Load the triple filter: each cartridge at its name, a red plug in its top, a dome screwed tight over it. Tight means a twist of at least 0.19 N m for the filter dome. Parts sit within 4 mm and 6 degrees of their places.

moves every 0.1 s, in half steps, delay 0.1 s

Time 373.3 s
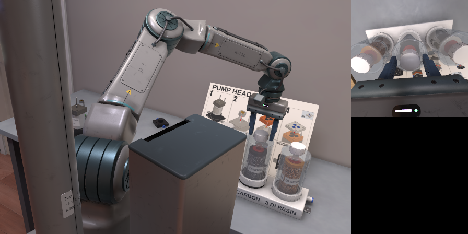C526 R578619470500600501406500533056e495538448

R502500499500392500500
R500500500500392500500
R500500500500392500500
R500500500500392500500e515480482
R500500500500392500500
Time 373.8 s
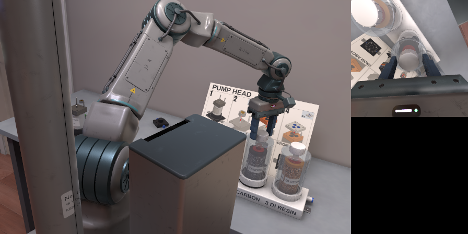C526 R578619470500600501422501437056e500531442

R498500501500392500500
R498498501500392500500
R500500500500392500500
R500500500501390502500
R500500500501390502500
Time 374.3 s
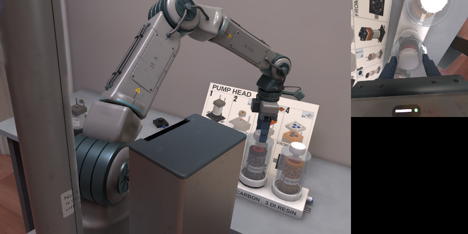C526 R578619470500600501512501401056e505526435

R500498500500392500500
R498500501502392499500e513490480
R498500501502392499500
R499500498500392500500
R500500500500392500500
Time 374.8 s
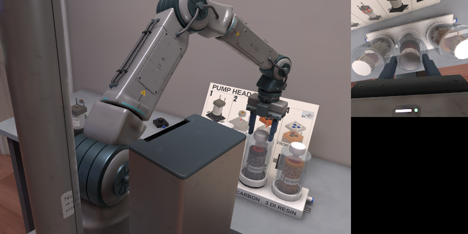C526 R578619470500600501591500458056e510523429

R500500500500392500500
R500500500500392500500
R500500500500392500500
R500500500502392499500
R498498501502392499500
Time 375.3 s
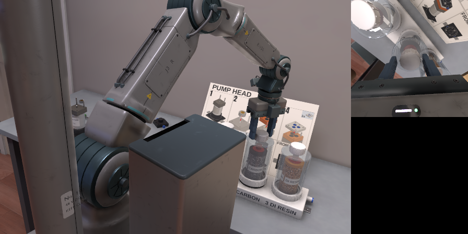C526 R578619470500600501583499555056e516521423

R498498501500392500500
R500502500500392500500
R500504500501392502500
R499502498501394502500
R500502500502392499500
